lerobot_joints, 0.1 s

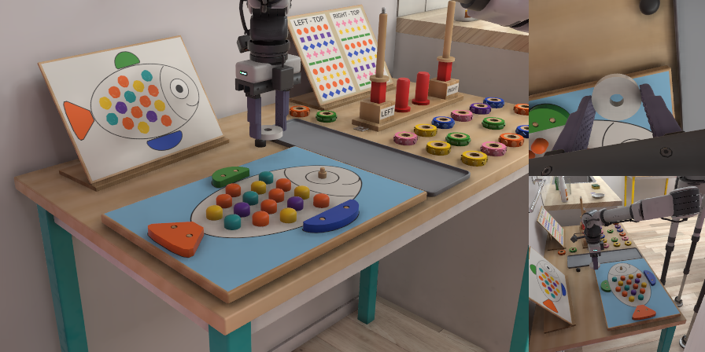R joints -38 106 105 106 79 71 -44, 720 -103 841, 1 0 -100, -35 -94 0, 51. Torso joints 603. Base. Camera 254 837 1200, 41 -82 -40, -89 -45 -1
{"j1.pos": -38.4, "j2.pos": 105.7, "j3.pos": 105.1, "j4.pos": 106.1, "j5.pos": 79.1, "j6.pos": 71.2, "j7.pos": -43.7, "grip.pos": 46, "t1.pos": 602.6, "forward.pos": 0.0, "left.pos": 0.0, "turn_left.pos": 0.0}

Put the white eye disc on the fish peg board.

{"j1.pos": -45.2, "j2.pos": 108.6, "j3.pos": 103.6, "j4.pos": 117.5, "j5.pos": 79.4, "j6.pos": 69.7, "j7.pos": -47.9, "grip.pos": 37, "t1.pos": 602.6, "forward.pos": 0.0, "left.pos": 0.0, "turn_left.pos": 0.0}
